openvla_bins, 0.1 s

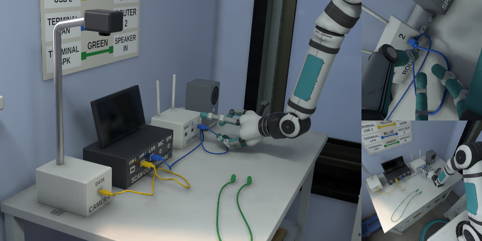R 133 32 1486, -73 9 68, 0 99 -13, 29, tips 0 -22 147, 113 -37 129, 15 19 148, -13 18 146, -113 -37 129. Camera 1376, 5 -95 -30

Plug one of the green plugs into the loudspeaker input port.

134 131 115 117 131 130 27 128 132 126 126 129 130 126 125 126 130 125 126 131 129 131
